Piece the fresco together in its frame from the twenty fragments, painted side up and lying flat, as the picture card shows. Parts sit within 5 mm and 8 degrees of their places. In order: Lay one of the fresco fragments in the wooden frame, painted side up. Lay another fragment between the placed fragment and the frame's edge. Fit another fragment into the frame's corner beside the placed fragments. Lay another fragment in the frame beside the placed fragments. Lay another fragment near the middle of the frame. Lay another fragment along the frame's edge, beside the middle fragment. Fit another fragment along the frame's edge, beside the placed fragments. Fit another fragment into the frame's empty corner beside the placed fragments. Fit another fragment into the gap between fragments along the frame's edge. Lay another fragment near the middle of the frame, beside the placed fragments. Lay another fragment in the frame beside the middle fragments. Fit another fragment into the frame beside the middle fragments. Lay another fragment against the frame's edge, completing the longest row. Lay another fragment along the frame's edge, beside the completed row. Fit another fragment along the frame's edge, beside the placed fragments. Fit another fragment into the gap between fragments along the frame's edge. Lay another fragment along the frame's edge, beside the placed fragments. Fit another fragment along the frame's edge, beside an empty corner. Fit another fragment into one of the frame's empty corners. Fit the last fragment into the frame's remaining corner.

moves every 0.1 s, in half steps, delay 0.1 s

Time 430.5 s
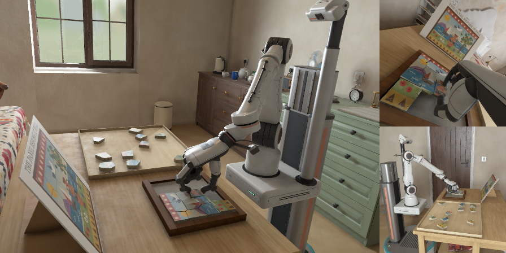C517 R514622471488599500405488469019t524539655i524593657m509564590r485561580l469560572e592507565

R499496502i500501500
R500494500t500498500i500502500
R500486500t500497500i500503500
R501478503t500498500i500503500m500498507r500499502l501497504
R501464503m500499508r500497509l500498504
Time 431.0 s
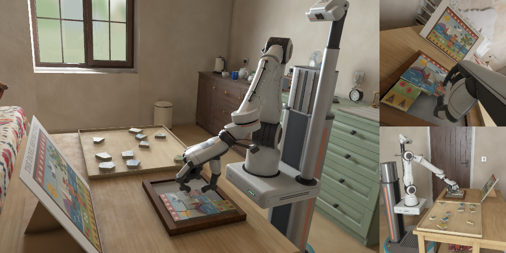C517 R514621471488599500405488470022t524537655i524595657m509564590r485561580l469560572e592507566

R499458502i500501499m500500508r500498506l501497508
R499466502m499500508r500499504l501499504
R499480502500500500500m499499507r500500503
Rl501500502
Rm500500502r500500503
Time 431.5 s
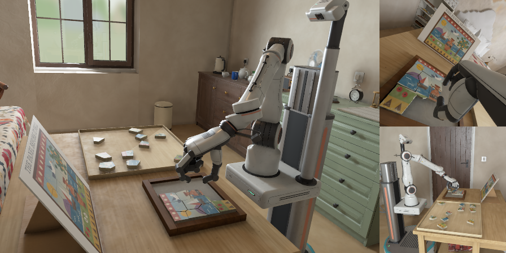C517 R514612471488599499406488469023t524535655i524597656m508562604r486558588l469556580e595507570

Rm500500501r500500503l500500502
Rr500500503l500500503
Rr500500503 B500499500
Rr500499502 B500493500
Rl501500501 B499482500
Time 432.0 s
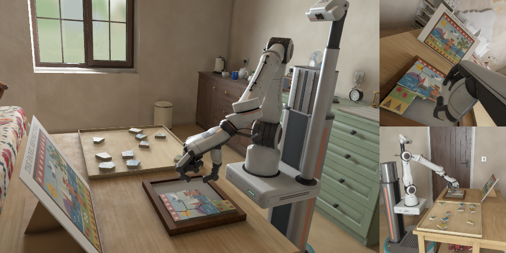C517 R514612471488599499406488469023t524535655i524597656m508562605r486558593l469556584e594507570

B499469500
B499457500
B499448500
R499498502 B499443501
B498439501
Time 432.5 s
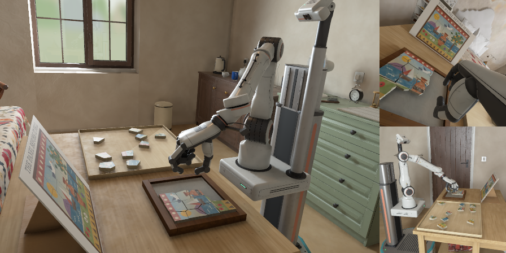C517 R505612491488599500406488469023t524536655i524597656m508562605r486557594l470556584e584507593

B498438500
B498440500
B499445500
B499453500
B499463500
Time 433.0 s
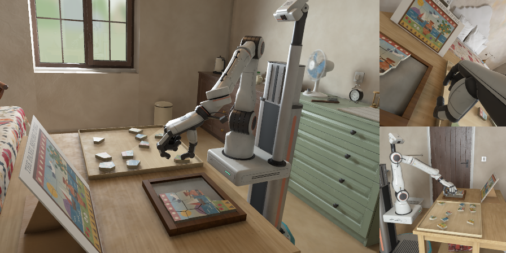C517 R494612518488599499406488469023t524536655i524597656m508562605r486557594l470556584e574507617

B499475500
B500487500
hold
hold
hold
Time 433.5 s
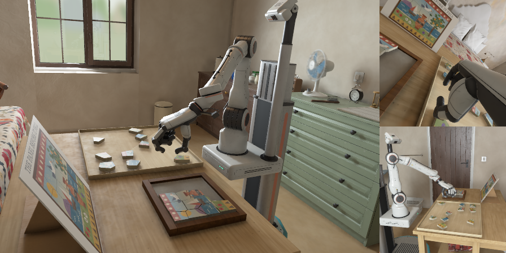C517 R489612529488599499406488469023t524536655i524597656m508562605r486557594l470556584e569507628

hold
R498498512500496500500i499501500
R495500524500490500500
R491500543501480498500
R489500562503472497500
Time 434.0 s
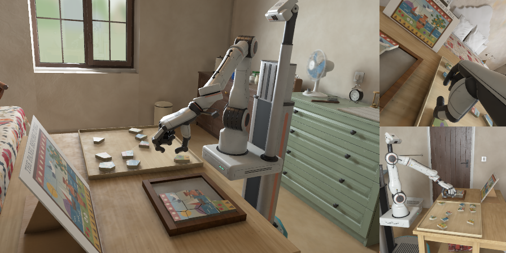C517 R488612532488599499407489464023t524536655i524598656m508562605r486557594l470556584e572507632

R487498567503470497500
R489498555503476499500
R491498543501482498500
R491500537501484498500
R491500537503484499500
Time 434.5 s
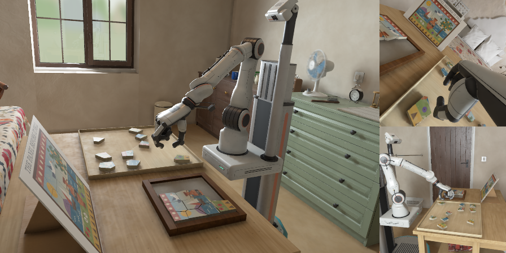C517 R485612545490600498417491444023t524536655i524598656m508562605r486557594l470556584e581509639

R492500537503484499500
R493498536503484499500
R493500536503484499500
R492500537501482498500
R492500539501482498500
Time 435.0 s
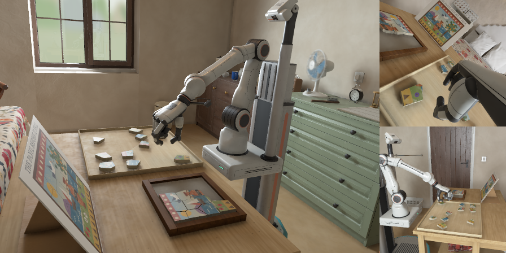C517 R483612555492600499427493432023t524536655i524598656m508562605r486557594l470556584e587510638

R490500539503482499500
R490500539503482499500
R492500539501482498500
R492500539503482499500
R490502547503478497500
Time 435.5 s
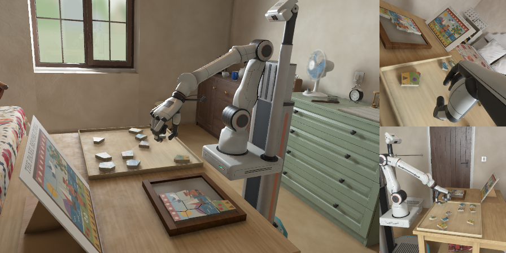C517 R481612565493600497439494421023t524536655i524598656m508562605r486557594l470556584e590510634

R485500562503470497500
R481500574501466496500
R481500580503462497500
R479504594504456495500
R474506609504450493500
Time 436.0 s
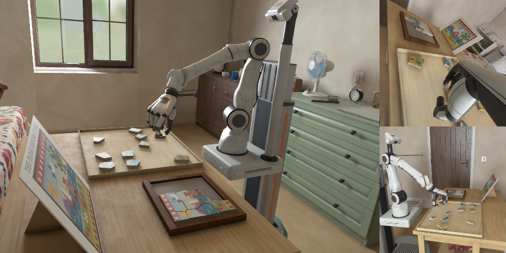C517 R476612585494600496469495405023t524536655i524598656m508562605r486557594l470556584e578507624

R473520613504448493500t499499500
R474534609504448493500
R480540592504456493500
R485536569504470493500
R493524542506480495500
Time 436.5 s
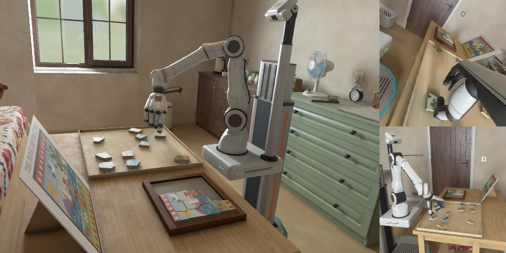C517 R469619612498600494512494401024t523535655i524598656m508562605r486557594l470556584e550508629

R498512520
R500504508505496497500
hold
R502500501
hold
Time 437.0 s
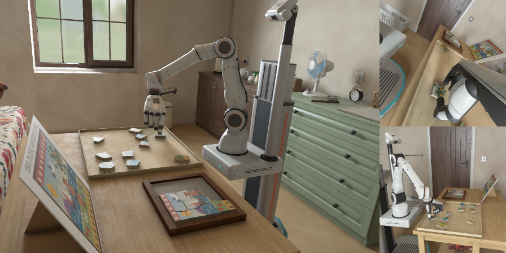C517 R469621616500600496519496402024t523535655i524598656m508562605r486557594l470556584e546509630

hold
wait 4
R501500498
hold
hold
hold
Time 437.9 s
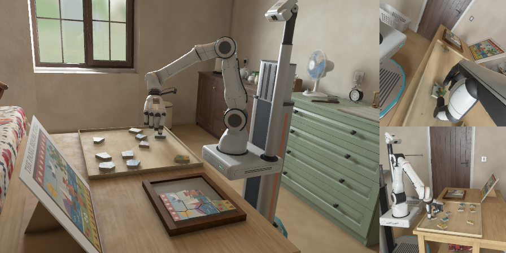C517 R469621616501600497519497402024t523535655i524598656m508562605r486557594l470556584e546509629

R504500499
R506502500
R504506499
R504510499
R504516499500502500500
R503518499
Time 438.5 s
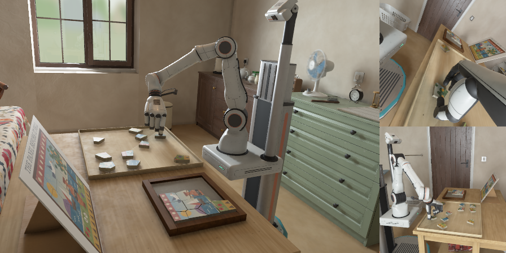C517 R470623616501600497519497402024t523535655i524598656m508562605r486557594l470556584e547509629

R500516500
R500512500
R502506501
hold
hold
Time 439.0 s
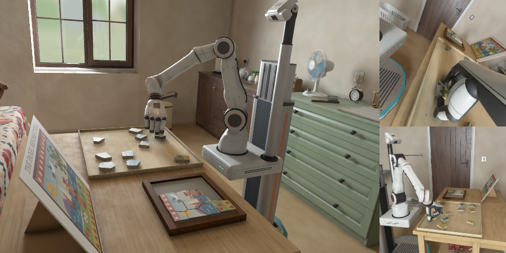C517 R470627616501600497518497402024t523535655i524598656m508562605r486557594l470556584e545510630

hold
R500500500t500504499i500497500
R500502500t501506499i501495500
hold
Rt500499500i500499500
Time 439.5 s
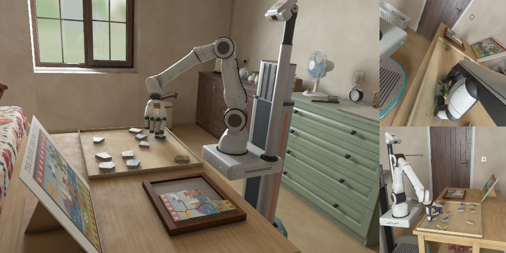C517 R470627616501600497518497402020t524538655i524596657m508562605r486557594l470556584e545510630

R503496499t500501499i500497498m500500499r500500499l500500499
R503492499t500504499i500495498m500500495r500500496l500500496
R500486500t501507498i501494498l501501496
R500480500m500500495r500500496l501501496
R502476501t501507498i501494498m501500496r500500496l501501496
R502474501m501500496r500501496
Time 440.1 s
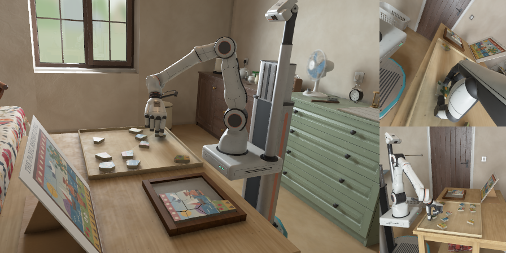C517 R470624616500600497518497402019t524538654i524595656m509562600r486557590l470557580e546509629

R500478500m500500496r500501496l500501497
R500484500500500500500m500500496r500501496l500501497
Rm500500496r500501496l500501497
Rm500500496r500501496l500501497
hold
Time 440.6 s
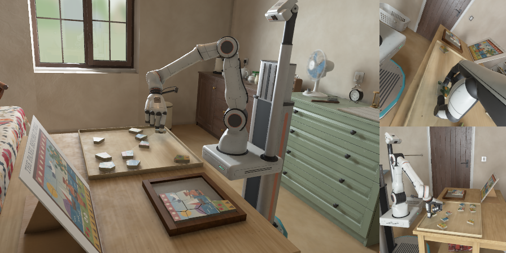C517 R470620616500600497518497402019t524539654i524595656m509562593r486558583l469558575e549509629

Rm500501497r500502498l500501498
R503498499
R503494490500502500500
R505488476500506500500m500501500r499502499
R513484445500516500500
